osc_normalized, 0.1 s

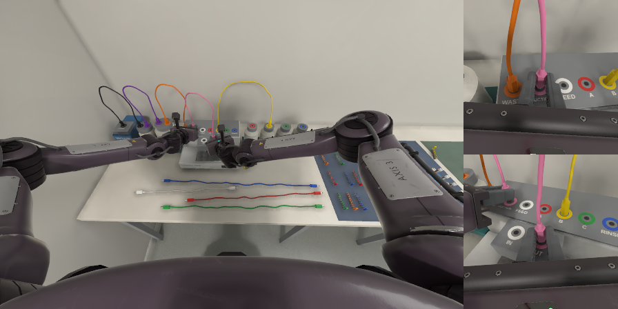R 632 83 151, 83 36 -42, 40 -92 1, 14. L 706 192 154, 89 -17 -42, -19 -98 0, 14. Base. Head 0 52. Camera 128 1 675, 61 0 -79, 0 -100 0

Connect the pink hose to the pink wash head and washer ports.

[-0.002, -0.001, -0.024, 0.000, 0.000, 0.000, 0.85, -0.008, 0.000, -0.026, 0.000, 0.000, 0.000, 0.87, 0.000, 0.000, 0.000, 0.000, 0.000]
